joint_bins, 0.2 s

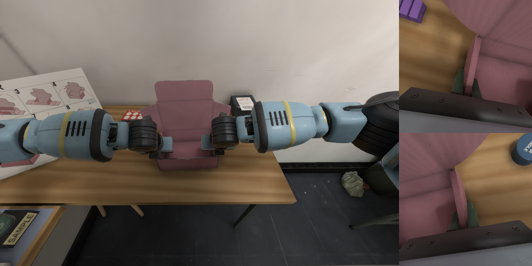R joints 125 23 -107 106 61 -71 88, 551 -66 21, 44 2 -90, 5 -100 0, 9. L joints 121 37 -103 114 57 -74 87, 541 144 21, 45 2 -89, 5 -100 0, 9. Torso joints 334. Base. Head -1 46. Camera 213 -1 456, 70 -1 -71, -1 -100 0

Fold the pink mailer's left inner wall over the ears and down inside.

128 128 128 128 128 128 128 17 128 128 128 128 128 128 128 17 128 128 128 128 128 128
